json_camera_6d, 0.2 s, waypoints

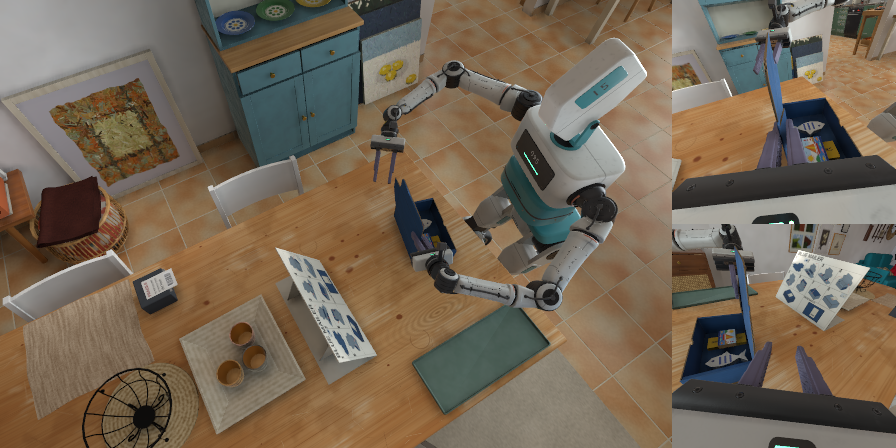R 180 -173 1543, -15 99 -3, -98 -15 14, 45. L 289 42 1422, -18 -51 84, 98 -20 8, 9. Base. Camera 1429, -1 -50 -86
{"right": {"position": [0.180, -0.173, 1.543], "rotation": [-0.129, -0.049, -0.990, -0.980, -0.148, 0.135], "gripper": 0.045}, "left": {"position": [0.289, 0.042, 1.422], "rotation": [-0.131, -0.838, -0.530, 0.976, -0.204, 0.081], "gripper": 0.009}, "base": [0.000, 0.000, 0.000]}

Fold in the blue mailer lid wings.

{"right": {"position": [0.212, -0.159, 1.535], "rotation": [-0.089, -0.042, -0.995, -0.993, -0.074, 0.092], "gripper": 0.045}, "left": {"position": [0.288, 0.041, 1.421], "rotation": [-0.135, -0.835, -0.534, 0.975, -0.209, 0.081], "gripper": 0.000}, "base": [-0.001, 0.000, 0.000]}
